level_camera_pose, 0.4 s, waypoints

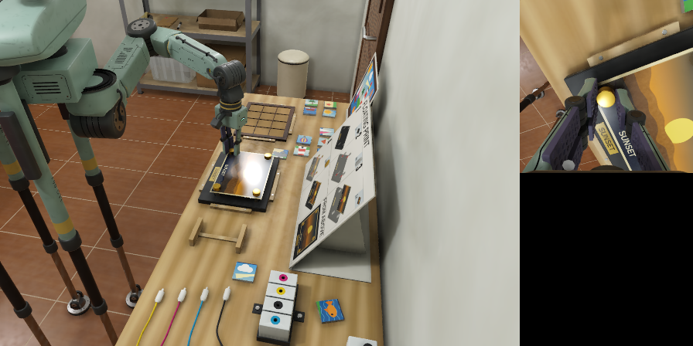R -80 699 1007, 0 100 0, 83 0 -55, 20. Base. Camera 757, 1 62 78, 100 -1 0
R480675502500600500583500445020 B500500500

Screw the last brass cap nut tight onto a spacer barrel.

R480675502500600500502500400012 B499500500
